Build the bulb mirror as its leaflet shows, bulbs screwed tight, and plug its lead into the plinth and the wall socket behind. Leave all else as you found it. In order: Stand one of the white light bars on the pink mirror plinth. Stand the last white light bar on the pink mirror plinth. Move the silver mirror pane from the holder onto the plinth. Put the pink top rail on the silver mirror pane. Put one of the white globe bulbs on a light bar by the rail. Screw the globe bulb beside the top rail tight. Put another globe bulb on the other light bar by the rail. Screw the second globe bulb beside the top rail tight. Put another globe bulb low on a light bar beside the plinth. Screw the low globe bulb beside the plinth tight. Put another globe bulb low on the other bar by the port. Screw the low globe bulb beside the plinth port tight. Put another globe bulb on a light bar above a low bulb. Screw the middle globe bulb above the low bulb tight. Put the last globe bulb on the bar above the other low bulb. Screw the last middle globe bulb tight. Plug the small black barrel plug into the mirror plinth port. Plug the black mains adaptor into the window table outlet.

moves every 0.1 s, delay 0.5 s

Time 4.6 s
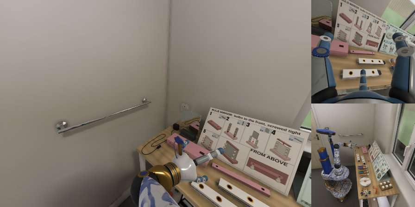C521 R545583325584516552551511414142t500418647i571541647m429541647e529544226 E567521

hold
R500499500
R500496500e500496500
R500491500e500491500
R500487500e500487500
R500484500e500483500
R500480500e500480500
R500477500e500479499
R500474500e501479498
R500476500e501480499
R500480500e500480500
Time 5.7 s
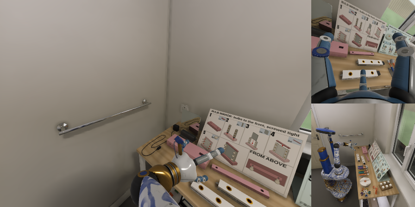C521 R545583325584516552551511414142t500418647i571541647m429541647e529544226 E567521

R500479500e500479500
R500479499e500479500
R500478499e500479500
R500480500e500480500
R501480500e500480500
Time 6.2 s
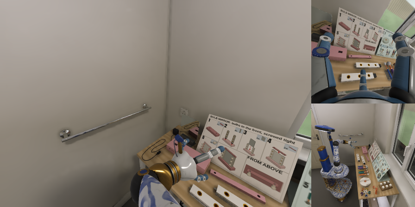C521 R545581325584516552551511414142t500418647i571541647m429541647e529544225 E567521

R501480500e500480500
R500481500e500480500
R500480500e500480500
R500479500e500479500
R500479500e500479500
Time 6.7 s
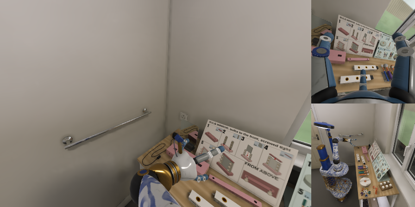C521 R545581325584516552551511414142t500418647i571541647m429541647e529544225 E567521

R500480500e500480500
R500479500e500480500
R500480500e500480500
R500480500e500480500
R500481500e500480500
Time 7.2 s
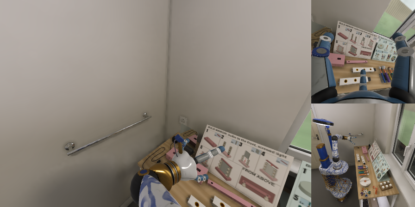C521 R545582325584516552551511414142t500418647i571541647m429541647e529544225 E567521

R500480499e500480500
R500479500e500480500
R500480500e500480500
R500480500e500479500
R500479500e500479500
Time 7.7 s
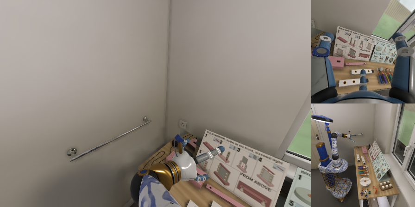C521 R545582325584516552551511414142t500418647i571541647m429541647e529544225 E567521

R500479500e500479500
R500480500e500480500
R500481500e500480500
R501484499e500480501
R501487499e499482501
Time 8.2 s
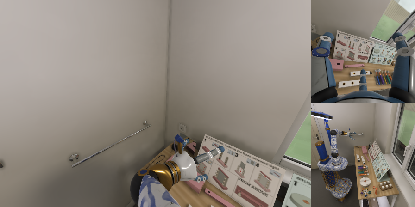C521 R545582325584516552551511414142t500418647i571541647m429541647e529544225 E567521

R500492500e499489501
R499496500
R500498500
hold
hold
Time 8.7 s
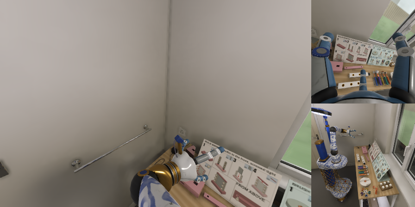C521 R545582325584516552551511415142t500418647i571541647m429541647e529543226 E567521

hold
E488508
E463524
E429546
E399566
E381577
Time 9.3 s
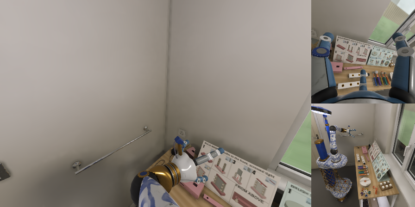C521 R545583325584516552551511414142t500418647i571541647m429541647e529544226 E567521

E379578
E395568
E427547
hold
hold
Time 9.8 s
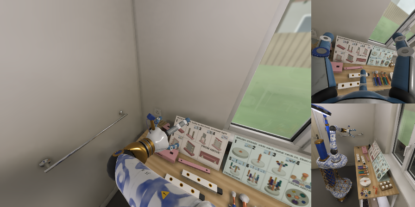C533 R512578335564516575575511435142t500418647i571541647m429541647e528539237 E549533

hold
hold
hold
hold
hold
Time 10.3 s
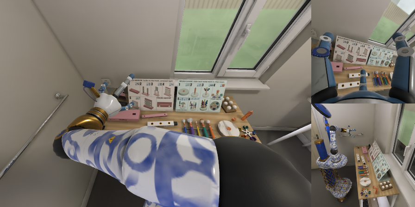C550 R463572334524516596596511474142t500418647i571541647m429541647e521533252 E523550

B500501501
B498504503
B497508505
B495512508
B493515512
B492519515
B491523517
B489526519
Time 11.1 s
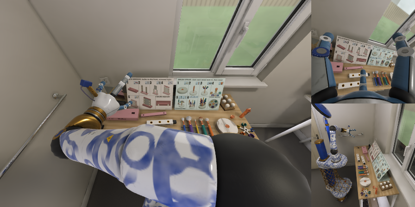C550 R462572334523516596596511475142t500418647i571541647m429541647e520533252 E522550

B488529521
B487531523
B486532524
B485534526
B485535526
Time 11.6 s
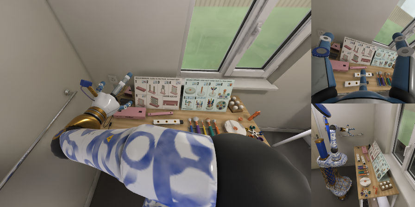C550 R462572334523516596596511475142t500418647i571541647m429541647e519533252 E522550

B485536526
B484537527
B485535527
B485534525
B486533524
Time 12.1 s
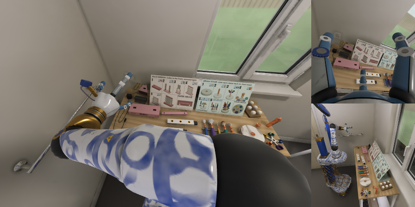C550 R462572334523516596596511475142t500418647i571541647m429541647e520533252 E522550

B487532523
B488528521
B489526519
B490523517
B492519515
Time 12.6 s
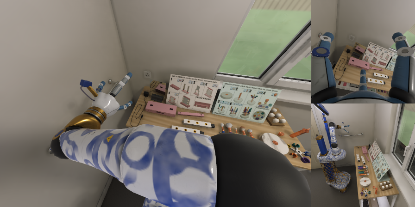C550 R462572334523516596596511475142t500418647i571541647m429541647e520533252 E522550

B494515512
B495512508
B496509506
hold
hold
